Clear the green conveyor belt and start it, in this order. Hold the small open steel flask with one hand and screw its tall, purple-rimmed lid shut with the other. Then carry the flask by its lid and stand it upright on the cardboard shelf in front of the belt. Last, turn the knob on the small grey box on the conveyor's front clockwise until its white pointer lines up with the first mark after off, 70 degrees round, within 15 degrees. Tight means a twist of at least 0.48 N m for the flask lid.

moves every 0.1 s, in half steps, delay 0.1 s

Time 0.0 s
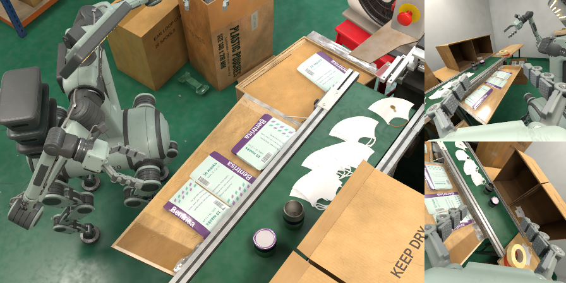C555 R431822448586550489510462408116e334864443 L472830612494507400400495506116e412879693

hold
R515506499503502503500 L502510488500498500500
R540514501506504507500 L507524471500494500500
R568522503511508511500 L511542449498490499500
R587530504514512514500 L515556433498488499500
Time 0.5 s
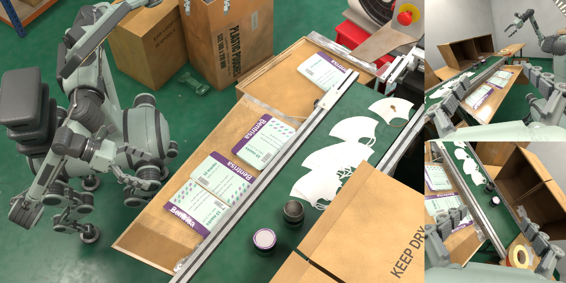C555 R437825448584553489509466406116e336861442 L473834608497507400400495503116e412880693

R595534503514514514500e570452469 L516562427499486497500
R598534502516514515500 L516562427499486497500
R598534502516514515500 L516562425498486499500
R597534503513514516500 L518562426496484499500
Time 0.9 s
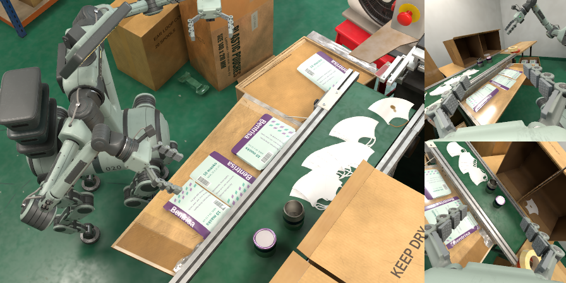C555 R458832449576564488503478402116e350851435 L476847591507506400400496493116e410888690

R597534503511516515500 L518564426499484497500
R597534503512516513500 L516564425499486497488
R598534502512516513500 L516562425499486497500
R598532502512518513500 L516564425498484499500
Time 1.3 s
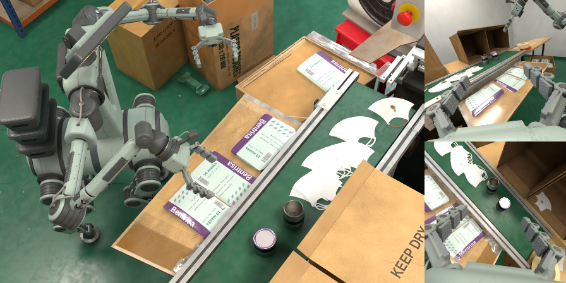C555 R480840449566574486493488401116e373845432 L480862574518504402402498482116e410896684

R597532503512518513500 L516564425498484499500
R599532504511518515500e616506528 L516564425499486497500
R598534502509518514500e610500536 L518564426499486497500
R598534502509520514476 L518566426500484500500
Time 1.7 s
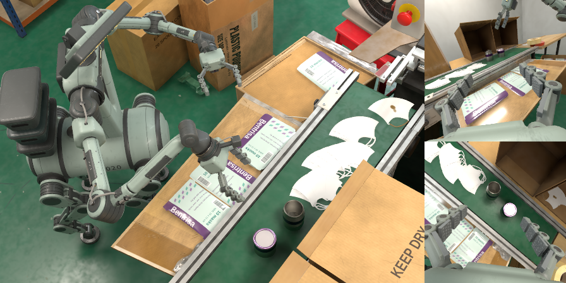C555 R501847450554583486481496402116e400847436 L484875558529502404404499471104e412903676

R592544499509520514500 L518564426500484500500
R582556498508520514500 L518562426499484497500
R567566494506520513500 L516560431498486499500
R550568492506518513500 L513554439500488500500
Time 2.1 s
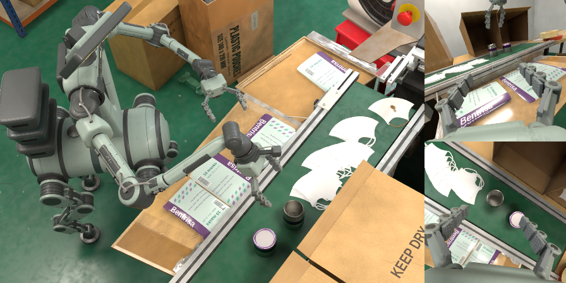C555 R520858450541590485467500406107e422847445 L487889541539500408408500461104e414909665

R531558491505514510500 L512542451500490500500
R517542494502510505500 L509530467500492500500
R508524497501506503500 L505518482
hold
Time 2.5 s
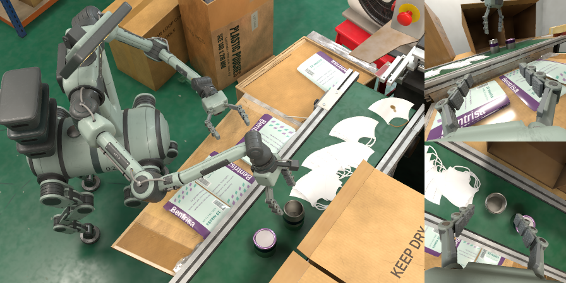C555 R527870448533593485458500409092e430849451 L489897531545500411411500455104e412917653

R501502498
L500500500
hold
hold
R506518496
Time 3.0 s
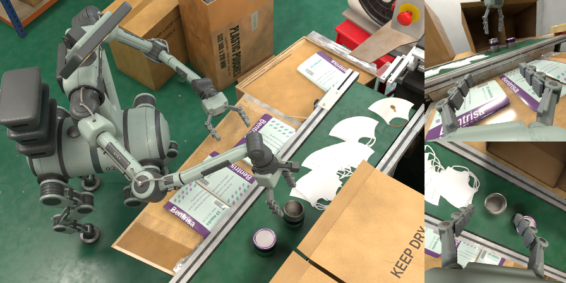C555 R527871448533593485458500409092e430849451 L489898531545500411411500455104e412917652

R514540492
R520558488
R524564488
R521560489
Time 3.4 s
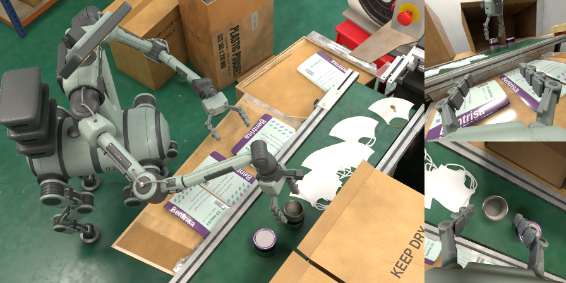C555 R530880446532593485458500409092e430852452 L489898531545500411411500455104e412917652

R518552492
R514536492
R508526495
R503514497
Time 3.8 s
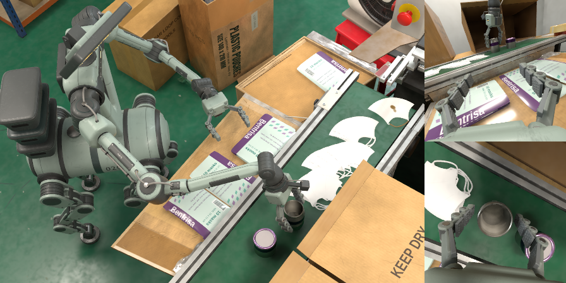C555 R534891444532593485458500409092e432855453 L489898531545500411411500455104e412918652

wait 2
R500498500500500500460
R500500500500500500460
R500500500500500500460
hold
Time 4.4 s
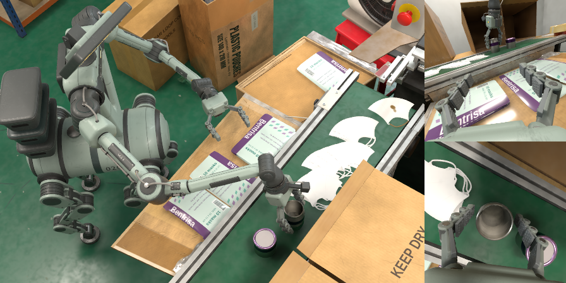C555 R534892444533593485458500409092e432856453 L489898531545500411411500455104e412917652

hold
R500500500500500500460
R500500500500500500460
R500500500500500500460
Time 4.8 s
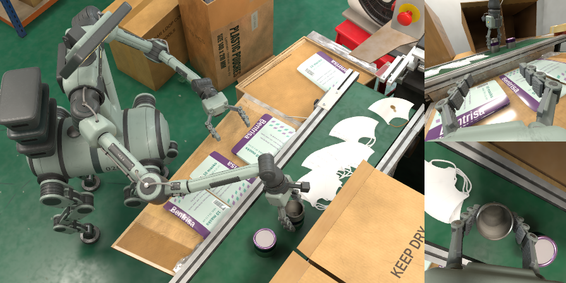C555 R534892444533593485458500409065e432856453 L489898531545500411411500455104e412917652

R500496500500500500490
R499474502500496500490
R496450511500490500490 L500500500
R481444538500484500500
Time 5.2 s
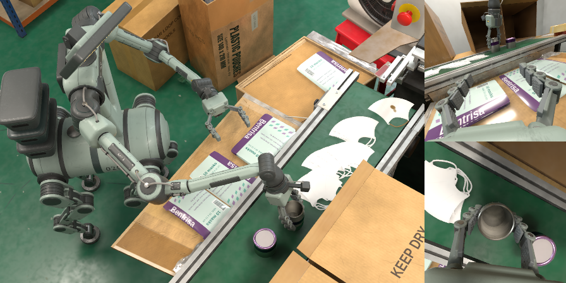C555 R534890444533593485459500409065e432855453 L489898531545500411411500455104e412917652

R466452564500478500500
R458474580500478500500
R453494589500480500500
R451506593502482501500
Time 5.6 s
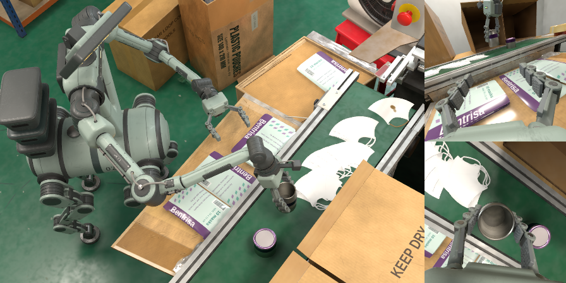C555 R528880456535593489472500404065e428853450 L489898531545500411411500455104e412917652

R451506593502482501500
R450504594501480503500
R450504594501480503500
R451504593501482503500
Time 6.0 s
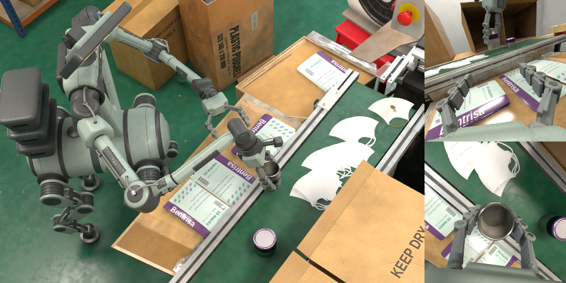C555 R517881477537593494486499401065e423855447 L489898531545500411411500455104e412917652

R451506593502482501500
R452506595502480501500
R452506595501480503500e513502510
R450506594501482503500e515502510
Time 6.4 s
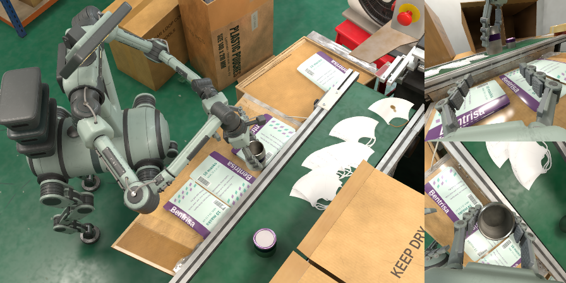C555 R507882497537593500501499400065e423857447 L489898531545500411411500455104e412917652

R451508593502482501500e518502514
R455516588502480501500
R459524583502482501500
R461530573501484503500
